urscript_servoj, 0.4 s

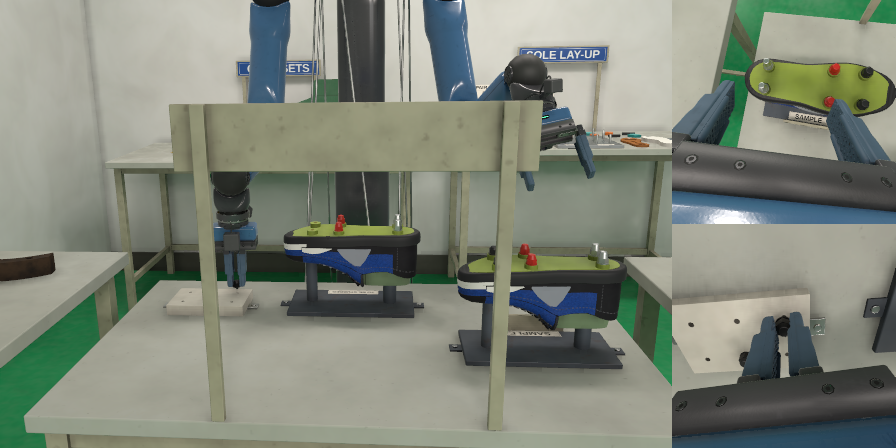R joints 1 15 70 0 -84 -9, 522 -221 832, 0 0 -100, -14 99 0, 14. L joints 19 19 100 0 -79 160, 640 408 1085, 61 21 -77, 6 -97 -21, 94. Torso joints 800. Base. Camera 1803 151 1304, -96 -12 -26, -12 99 -2
servoj([0.0133, 0.2595, 1.2157, 0.0002, -1.4724, -0.1491]) # right
rq_move(216) # right
servoj([0.3323, 0.3311, 1.7508, 0.0023, -1.3831, 2.8007]) # left
rq_move(0) # left
set_torso([0.800])
set_base([0.000, 0.000, 0.0000])

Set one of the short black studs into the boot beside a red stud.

servoj([-0.0225, 0.2372, 1.4241, 0.0003, -1.6640, -0.7566]) # right
rq_move(231) # right
set_base([0.000, 0.000, 0.0001])
